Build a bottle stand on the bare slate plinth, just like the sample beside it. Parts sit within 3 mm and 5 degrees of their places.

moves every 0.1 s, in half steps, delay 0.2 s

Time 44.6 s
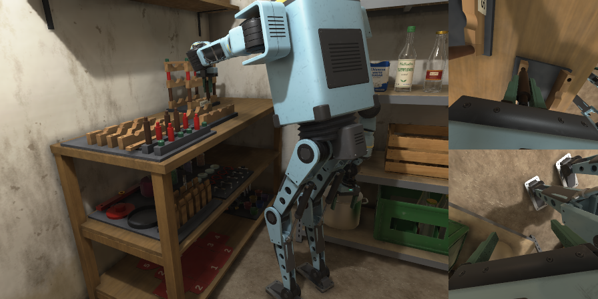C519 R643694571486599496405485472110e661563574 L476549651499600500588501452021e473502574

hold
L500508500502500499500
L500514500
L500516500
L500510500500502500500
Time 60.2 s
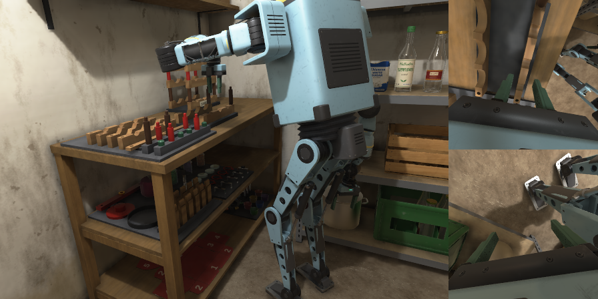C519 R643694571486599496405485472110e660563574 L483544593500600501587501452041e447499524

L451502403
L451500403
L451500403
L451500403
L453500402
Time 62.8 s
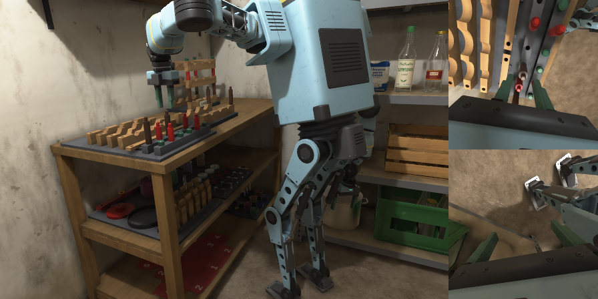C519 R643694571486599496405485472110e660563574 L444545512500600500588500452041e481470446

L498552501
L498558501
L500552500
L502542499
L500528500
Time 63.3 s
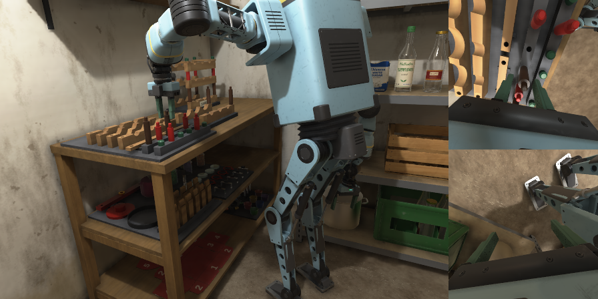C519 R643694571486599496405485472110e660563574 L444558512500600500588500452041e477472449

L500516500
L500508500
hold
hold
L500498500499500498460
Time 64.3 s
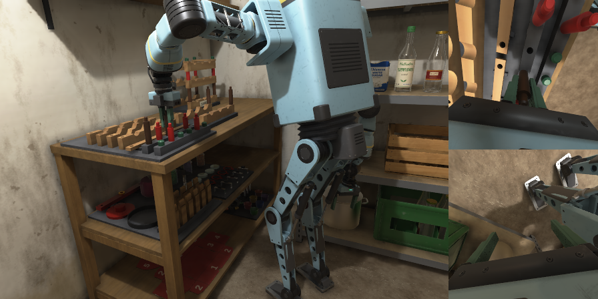C519 R643694571486599496405485472110e660563574 L444563512501600500588499452021e475473450

L500494500
L500484500
L501462502
L500446506e515498488
L500444523e503506497
L498456546
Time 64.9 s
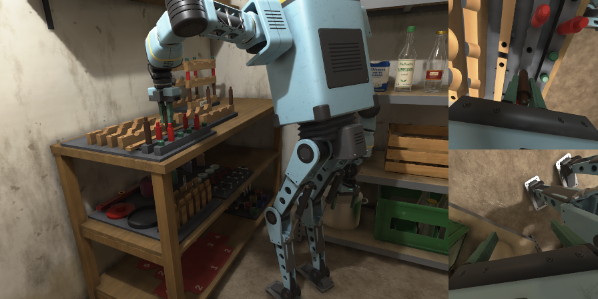C519 R643694571486599496405485472110e660563574 L444554513500600500588500452021e477472448

L498474574
L497488593
L498498601
L498500603501500502500
L499502605
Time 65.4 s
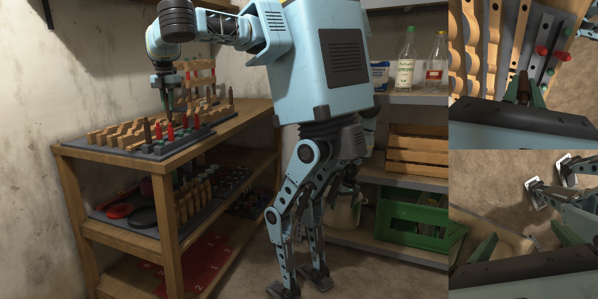C519 R643694571486599496405485472110e661563574 L443549535501600500588499452021e465478459

L497502606
L497500606
L497498606e458534597
L497500606
L496500604
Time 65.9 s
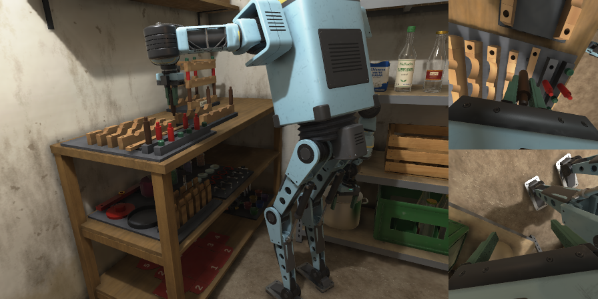C519 R643694571486599496405485472110e661563574 L443549563500600500588500452021e450490483

L499502594
L499498582
L498500563
L499502543
L499504526
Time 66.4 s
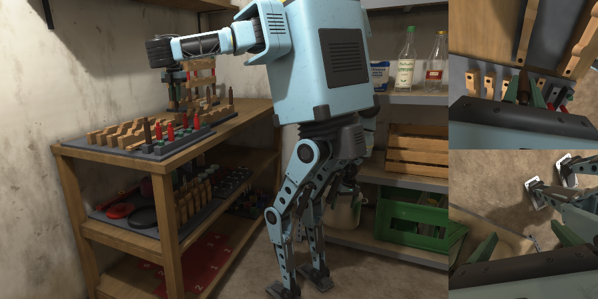C519 R643694571486599496405485472110e660563574 L442549584500600500588500452021e446496507

L500506511
L500506504
L500506500
hold
hold
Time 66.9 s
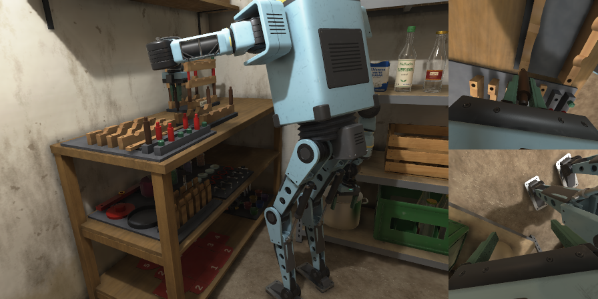C519 R643694571486599496405485472110e660563574 L442550588499600500588501452021e446497510

hold
L499506498502500499500
L497512499
L497512499
L500510500
L500508500
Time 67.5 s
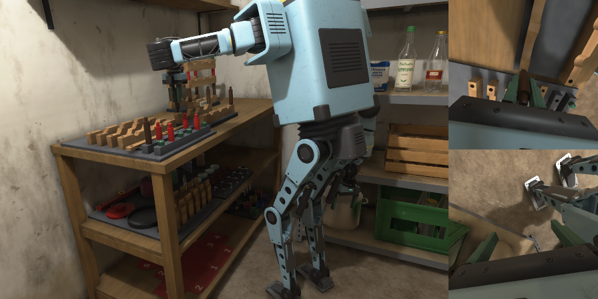C519 R643694571486599496405485472110e660563574 L442552588500600501588501452021e446497509

L500506500
L500504500
L500506500
L500506500
L500506500
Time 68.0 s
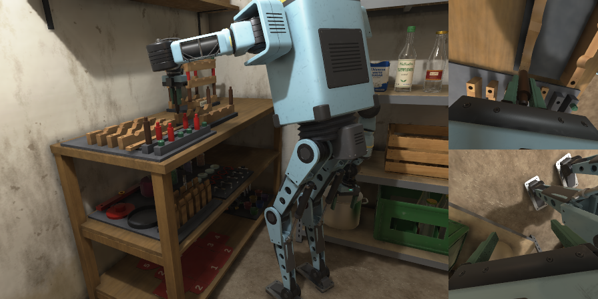C519 R643694571486599496405485472110e660563574 L442554587500600501588501452021e446498509

L500506500
L500508500
L500510500
L500510500
L500510500
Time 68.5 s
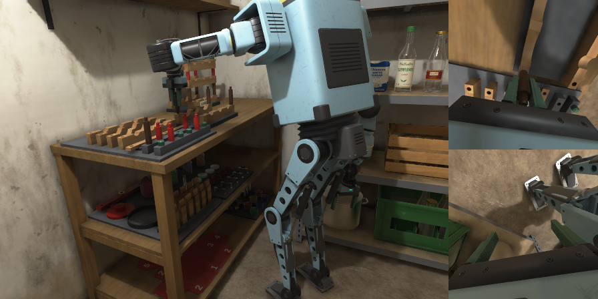C519 R643694571486599496405485472110e660563574 L442556587500600501588501452021e446499509

L500508500
L500506500
hold
hold
L500506500500500500520
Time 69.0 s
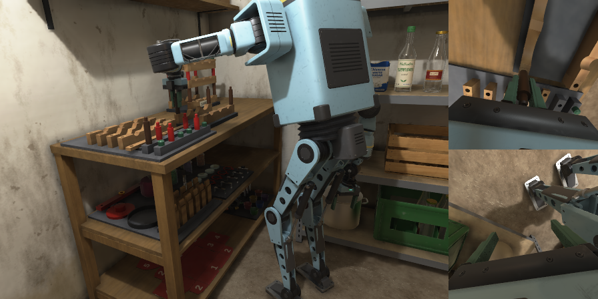C519 R643694571486599496405485472110e660563574 L442557588500600501588501452021e446499510

hold
L500506500
hold
L500496500
L500490500
L500472500
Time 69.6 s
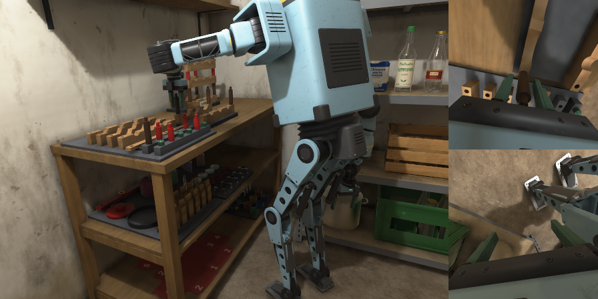C519 R643694571486599496405485472110e660563574 L442558587500600501588501452041e446499510

L500448500e497476497
L500432500
L502428499
L501442497
L500462494
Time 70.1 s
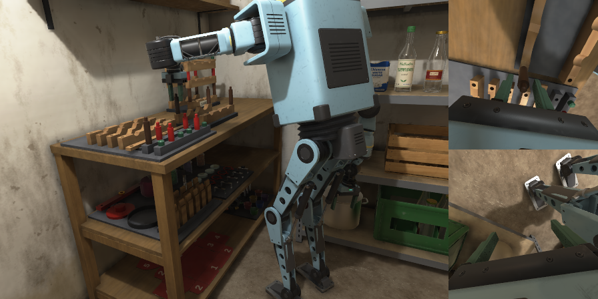C519 R643694571486599496405485472110e660563574 L442546587499600501588501452041e445494509

L498480477
L496492455
L490500429
L489502408
L489500397
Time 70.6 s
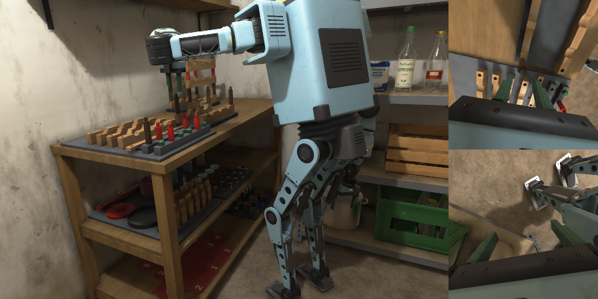C519 R643694571486599496405485472110e660563574 L441538578499600501588501452041e446492501

L488500395
L488500395
L490500393
L488500394
L488500394
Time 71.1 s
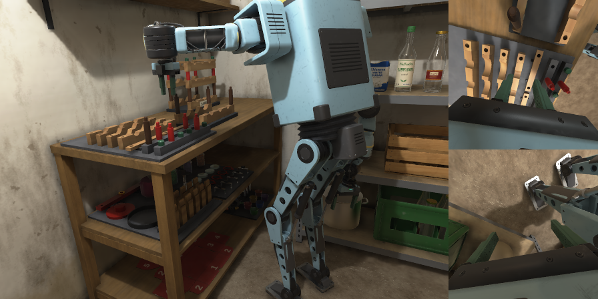C519 R643694571486599496405485472110e660563574 L438539553500600501588501452041e455485474

L488500395e558474422
L490500395e564474427
L488500395e565474435
L488500394e564476444
L488498395
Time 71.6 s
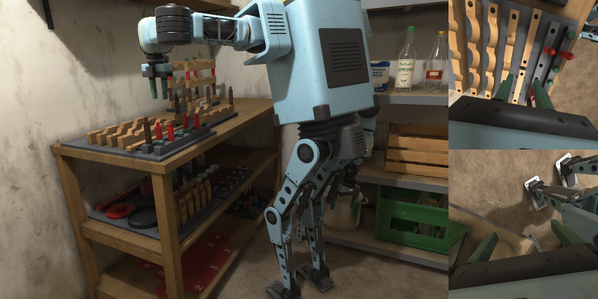C519 R643694571486599496405485472110e660563574 L435539524500600501588501452041e471477453

L488500395
L489500402
L491500414
L491502431
L494504451
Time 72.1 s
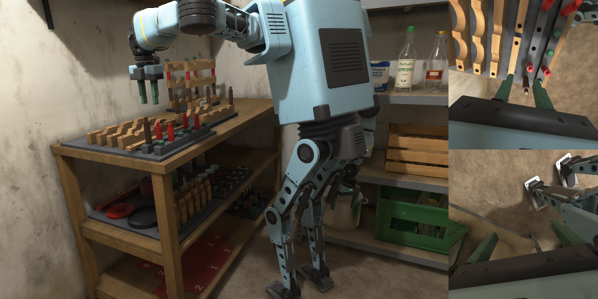C519 R643694571486599496405485472110e660563574 L432538495500600501588500452041e487471442

L497510469
L499520485e502508499
L498522494e498510501
L497518499
L500510500
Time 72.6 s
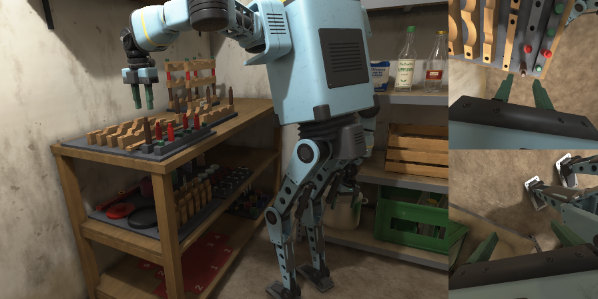C519 R643694571486599496405485472110e661563574 L431542487500600501588500452041e491472440

hold
L500502500
hold
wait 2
L501504502
L501510502
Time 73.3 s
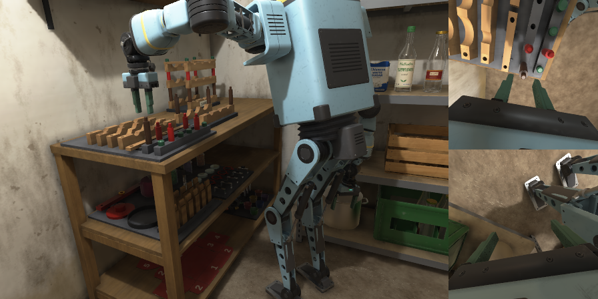C519 R643694571486599496405485472110e661563574 L430544487500600500588500452041e490472440

L501526502
L500542500497500499500
L498554501
L498560501
L500554500
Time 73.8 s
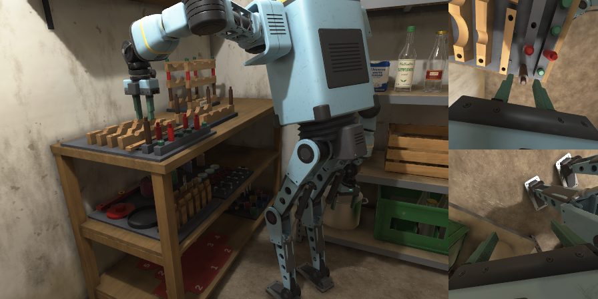C519 R643694571486599496405485472110e661563574 L430552487501600499588499452041e488473442

L500544500e491512504
L500528500
L500516500
hold
L500502500
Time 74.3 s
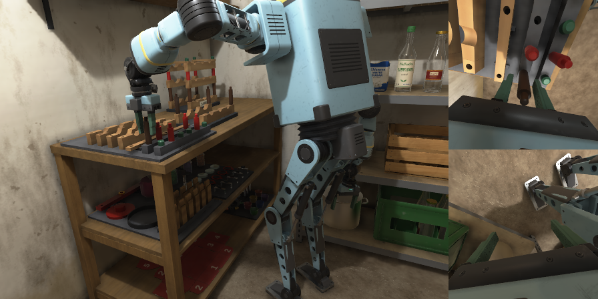C519 R643694571486599496405485472110e661563574 L431562487501600499588499452041e485475443

L500500500500500500460
hold
L500502500
hold
hold
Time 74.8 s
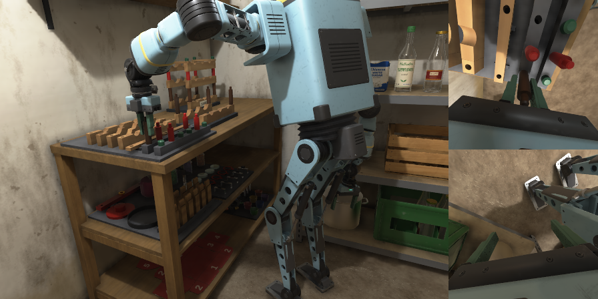C519 R643694571486599496405485472110e661563574 L431562487501600499588499452021e485475443

hold
L500494500
L500482500
L500456500
L501432502
L501418502e523490487
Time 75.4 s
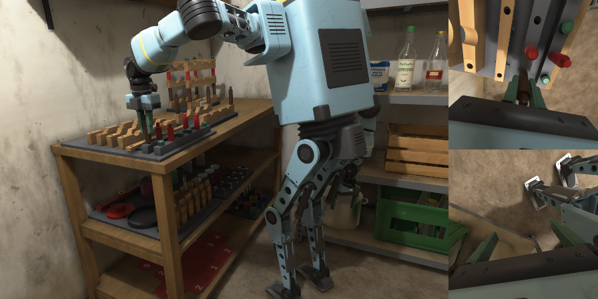C519 R643694571486599496405485472110e661563574 L431558487501600499588499452021e486474442

L505420507e518494491
L513438523
L523462545
L535482570
L544494588
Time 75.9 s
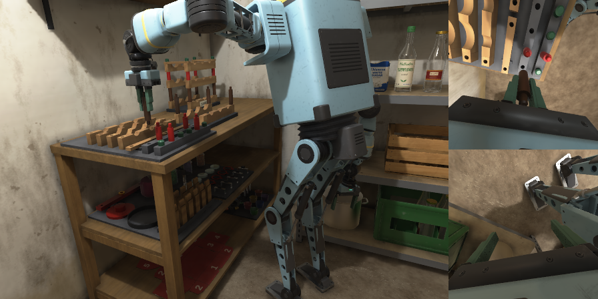C519 R643694571486599496405485472110e661563574 L434540494500600499588500452021e489471441

L549500597e459512522
L551502601e450520527
L549500601
L549500601
L551500601
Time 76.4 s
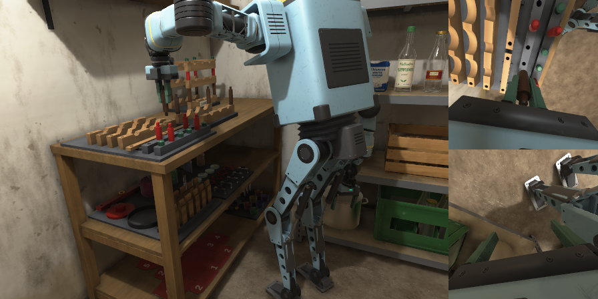C519 R643694571486599496405485472110e660563574 L447540520500600499588500452021e478474448

L551502601
L551502601
L551500601
L550500599503500501500
L547500598
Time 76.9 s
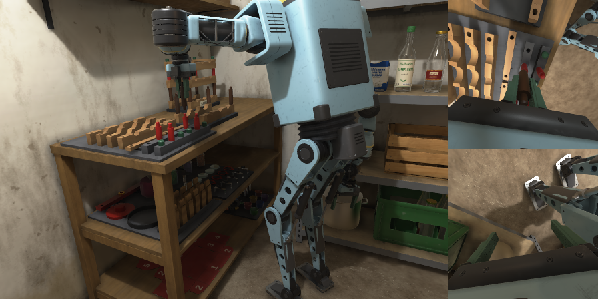C519 R643694571486599496405485472110e660563574 L460540545500600500588499452021e459482467

L545500592
L542502583e465526599
L532512563
L523524545
L512540525
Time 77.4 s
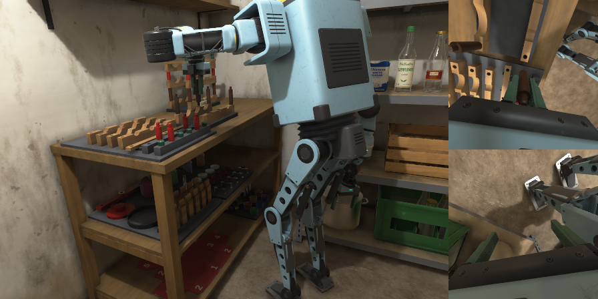C519 R643694571486599496405485472110e660563574 L472540568500600500588501452021e447491494

L504546511
L501536504
L500522500
L500510500
hold
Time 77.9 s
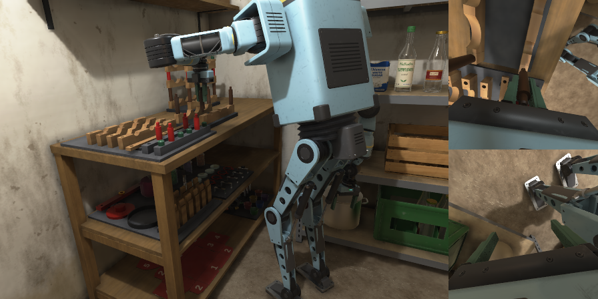C519 R643694571486599496405485472110e660563574 L473550571500600501588500452021e447495498

hold
L499508498
L499514498497500499500
L499516498
L500512500
L500508500
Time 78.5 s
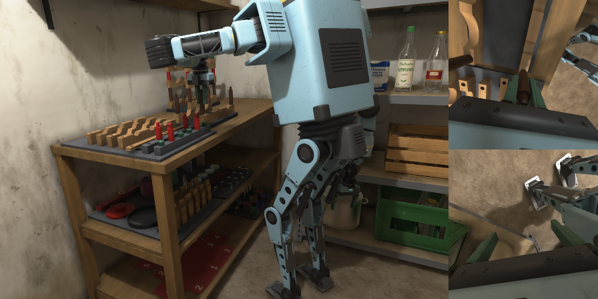C519 R643694571486599496405485472110e660563574 L473553571500600500588499452021e447496498

L500506500
L500506500
L500506500
L500506500
L500506500
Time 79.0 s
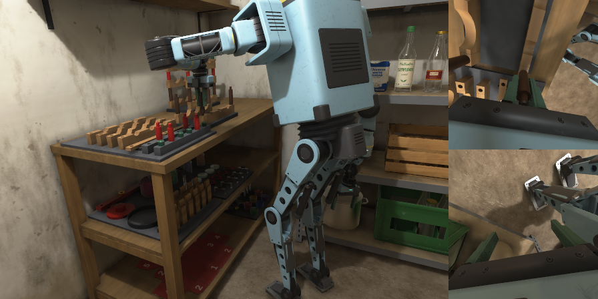C519 R643694571486599496405485472110e660563574 L473554571500600500588500452021e447497498

L500506500
L500508500
L500510500
L500510500
L500510500
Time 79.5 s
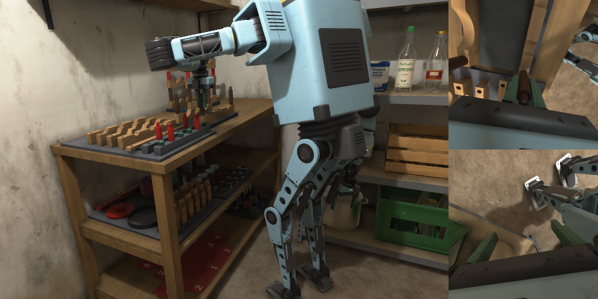C519 R643694571486599496405485472110e660563574 L473556571500600500588499452021e447497498

L500514500
hold
hold
L500514500500500500520
hold
hold
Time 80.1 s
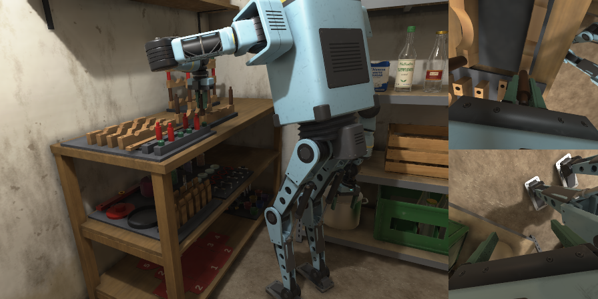C519 R643694571486599496405485472110e660563574 L473557571500600500588500452021e447497498

hold
L500494500
L500488500
L500472500
L500446500
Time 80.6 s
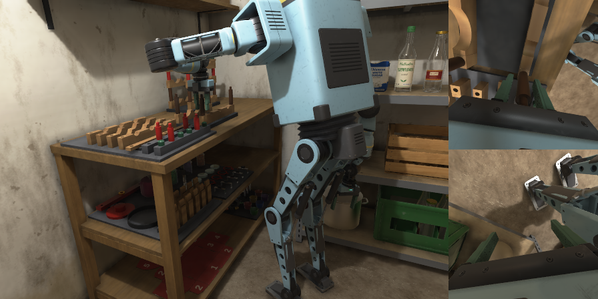C519 R643694571486599496405485472110e660563574 L473557571500600500588500452041e447498498

L500430500
L500428500
L500442500
L497464499
L483484496
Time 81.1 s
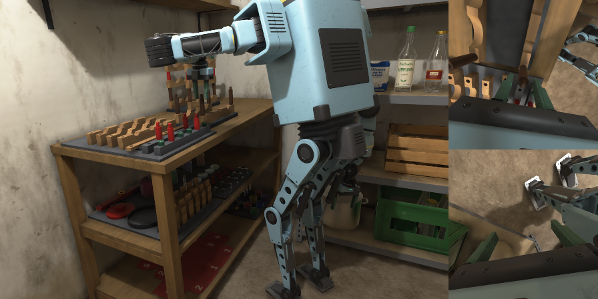C519 R643694571486599496405485472110e660563574 L473542571500600500588500452041e447493498

L460494491
L437498487
L414500481
L398500479
L393500478
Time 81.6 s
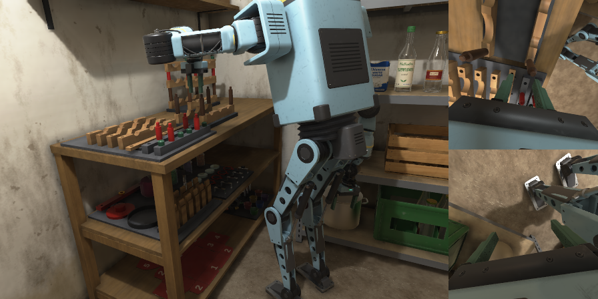C519 R643694571486599496405485472110e660563574 L463539569500600500588500452041e448491492

L393500478
L393500478
L393500476
L393500476e499492503
L392500479
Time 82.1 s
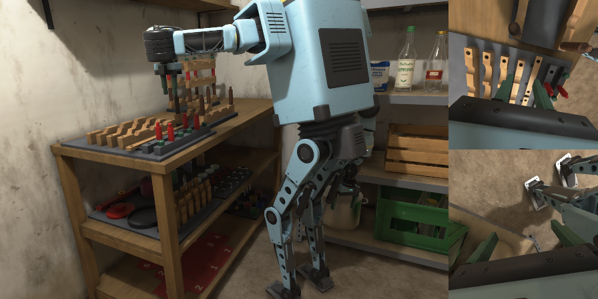C519 R643694571486599496405485472110e660563574 L434539563500600500588499452041e449490487

L392500479503500501500
L393506478
L393512478
L401530482
L408550483
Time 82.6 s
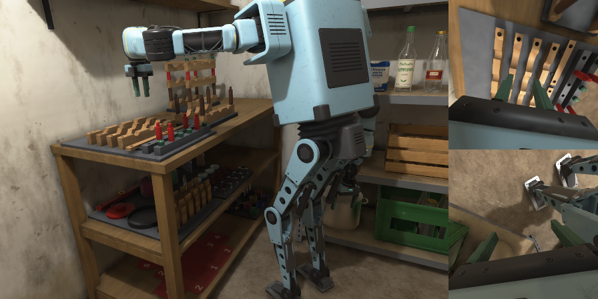C519 R643694571486599496405485472110e660563574 L402540556501600500588500452041e448490493

L424566486
L443574490
L462572495
L480564499
L493546503
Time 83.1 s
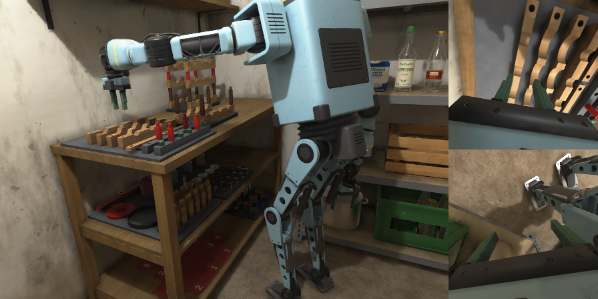C519 R643694571486599496405485472110e660563574 L385555552501600500588500452041e446496506

L499528503e500504504
L499512503
L500504500
L500502500
hold
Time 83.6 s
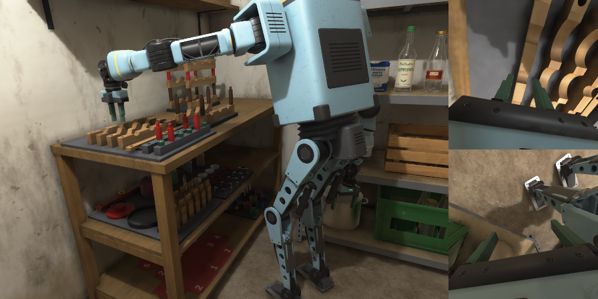C519 R643694571486599496405485472110e660563574 L383564552500600500588500452041e446498508

hold
hold
L501502502
L501508502
L500518500
L500530500498500501500
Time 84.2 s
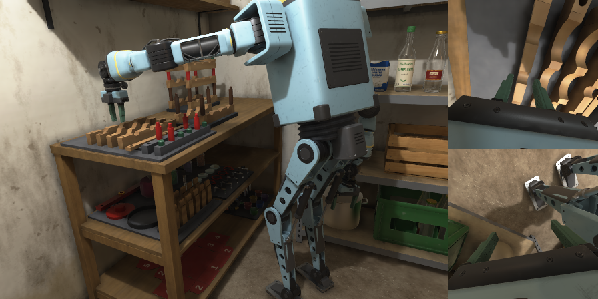C519 R643694571486599496405485472110e660563574 L383564553500600500588500452041e446498508

L501538502
L501542502
L499538498
L500532500
L498520501
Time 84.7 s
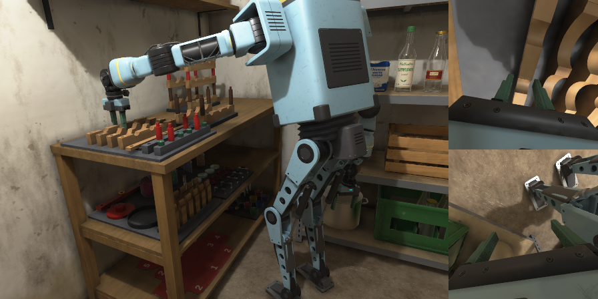C519 R643694571486599496405485472110e660563574 L383575553499600499588500452041e447502511

L500512500
L500504500
hold
L500500500500500500460
hold
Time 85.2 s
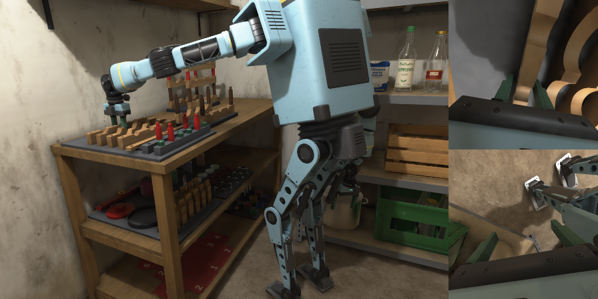C519 R643694571486599496405485472110e660563574 L383577553499600499588500452041e447504513

hold
hold
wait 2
L500494500
L500484500
L498456501
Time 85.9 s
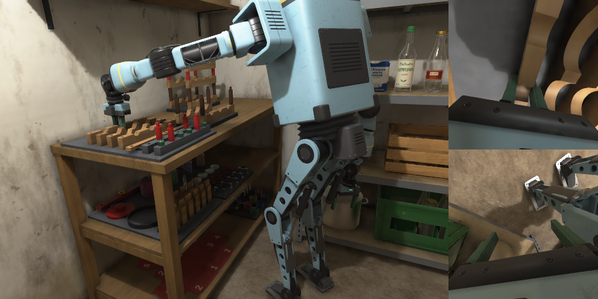C519 R643694571486599496405485472110e660563574 L383577553500600499588500452024e447504512

L501430502
L510408503
L521402509
L539404517
L557412526e500464461
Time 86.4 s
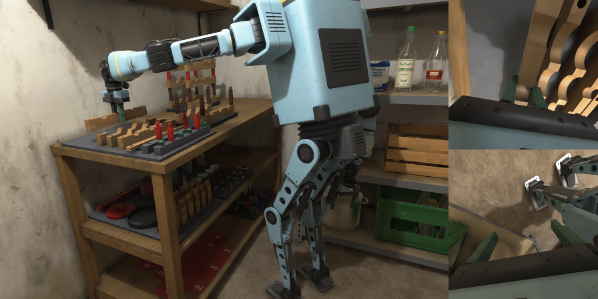C519 R643694571486599496405485472110e660563574 L386556554499600499588500452024e446497506

L570422531
L580432536
L588446542
L593462544
L597480547
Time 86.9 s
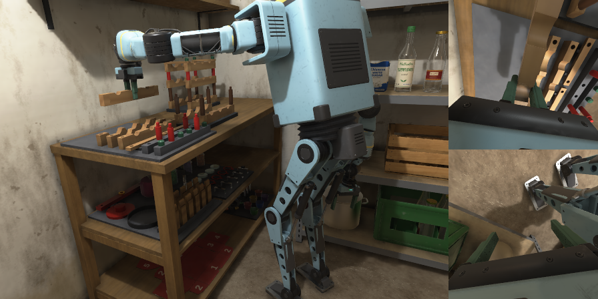C519 R643694571486599496405485472110e661563574 L406538564499600499588501452024e446490497

L600492550
L602500549
L602502549e496500518
L602500549
L602498549
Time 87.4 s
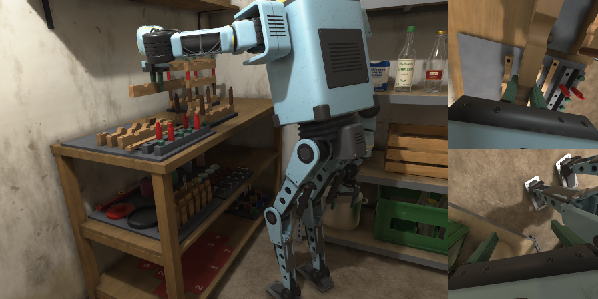C519 R643694571486599496405485472110e661563574 L433536576499600500588501452024e446491499

L602500549
L602500549
L601500547
L599500548
L599500548e503506570
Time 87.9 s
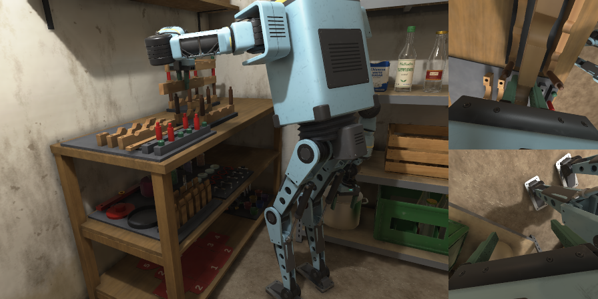C519 R643694571486599496405485472110e661563574 L460536589499600500588501452024e445493512

L599498548e507504574
L592498545e511506575
L583500539e513508570
L567500530
L549500522
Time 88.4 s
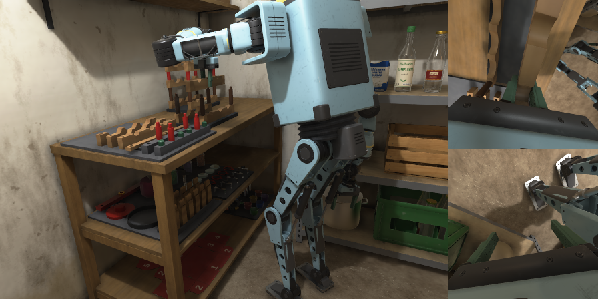C519 R643694571486599496405485472110e660563574 L485536600500600500588500452024e447495532

L528502513
L514506508
L505506502
L501504502
hold
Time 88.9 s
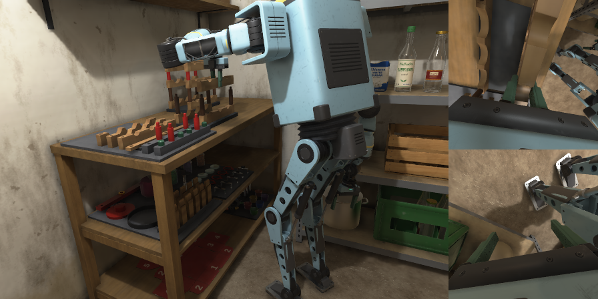C519 R643694571486599496405485472110e660563574 L491537603500600500588500452024e449496538

hold
hold
L499504498
L497510499503502501500
L497510499
L500506500500500500500
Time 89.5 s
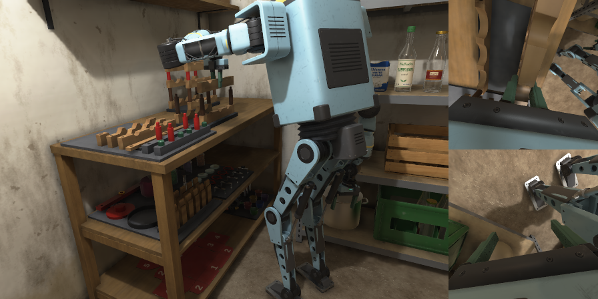C519 R643694571486599496405485472110e660563574 L490539603499600501588501452024e449497538

L500504500
L500506500
L500506500
L500506500
L500506500
